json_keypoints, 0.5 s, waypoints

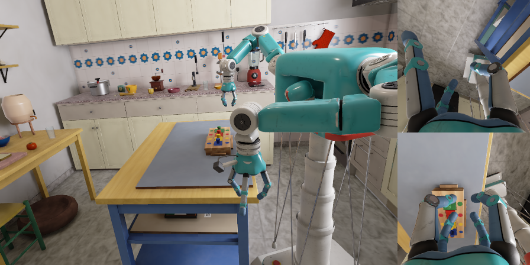R 246 -468 186, 0 -1 -100, -41 91 -1, 40, tips 0 -26 123, 27 0 123, 0 27 123, -26 0 123. L 490 317 130, 0 0 -100, 81 -58 -1, 38, tips 0 25 123, 92 0 112, 0 -26 123, -96 0 109. Base. Camera 728 839 518, -20 -92 -34, -97 24 -9
{"right": {"points": [245.7, -466.8, 305.7, 258.3, -495.0, 185.9, 234.0, -440.4, 185.4], "thumb": [0.0, -26.5, 122.7], "index": [26.6, 0.0, 122.9], "middle": [0.0, 26.7, 122.9], "ring": [-26.3, 0.0, 122.8]}, "left": {"points": [490.1, 316.2, 250.5, 513.2, 300.1, 130.3, 466.3, 333.6, 130.6], "thumb": [0.0, 25.2, 122.8], "index": [92.1, 0.0, 112.1], "middle": [0.0, -25.9, 123.2], "ring": [-95.8, 0.0, 108.6]}, "base": [0.0, 0.0, 0.000]}

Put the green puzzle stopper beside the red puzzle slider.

{"done": true}
